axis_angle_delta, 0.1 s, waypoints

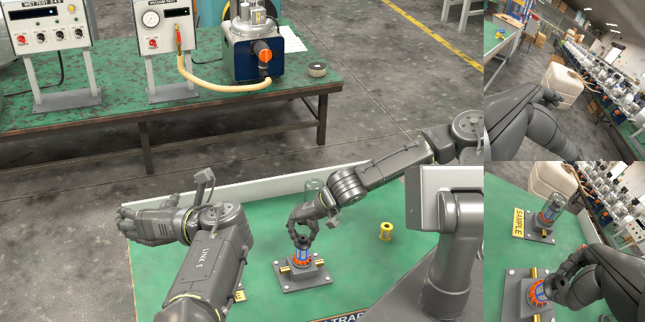R 480 -180 123, -2 0 -100, 94 35 -2, 19, tips 11 23 104, 20 54 106, 5 56 105, -8 34 50, -18 33 45. L 506 211 445, 84 -42 -34, -42 -90 8, 81, tips 13 10 103, 18 -89 104, 3 -89 105, -11 -90 102, -24 -88 86. Base. Camera -161 595 1058, 61 -55 -57, -69 -72 -3

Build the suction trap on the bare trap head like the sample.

right position: 0.1 -0.1 -0.1; rotation: 0.00 -0.02 -1.00 42.2; gripper: 0.5; thumb: 0.4 2.1 -0.8; index: -0.3 -1.5 -0.5; middle: 0.0 -1.2 -0.4; ring: 0.0 0.0 -0.1; little: 0.0 0.1 -0.2
left position: -0.1 0.0 0.0; rotation: 0.23 -0.96 -0.13 0.1
base: 0.0 0.0 0.0
